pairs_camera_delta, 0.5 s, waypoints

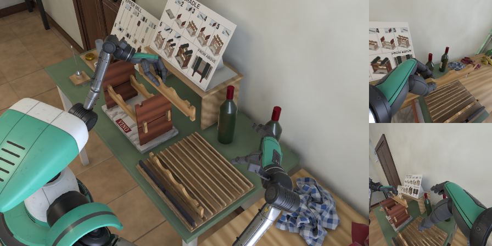R 168 58 1029, -52 -11 85, 54 -81 23, 96, tips 15 -12 123, 21 106 124, 4 106 125, -13 107 122, -28 104 102. L -89 -154 1373, 42 90 16, -85 45 -27, 7, tips 16 -33 125, 22 -56 126, 4 -54 125, -13 -51 121, -27 -52 109. Base. Camera 2087, 0 -70 -71

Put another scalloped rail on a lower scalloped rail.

R: position x=+0 y=+0 z=+0 thumb thumb_x=+0 thumb_y=+0 thumb_z=+0 | L: position x=-65 y=-132 z=+80 rotation rx=-1.3 ry=+1.5 rz=-0.8 grip=-7 thumb thumb_x=+1 thumb_y=-18 thumb_z=-6 index index_x=-1 index_y=+10 index_z=-4 middle middle_x=+0 middle_y=+4 middle_z=-2 ring ring_x=+1 ring_y=+3 ring_z=-1 little little_x=+0 little_y=+0 little_z=+0
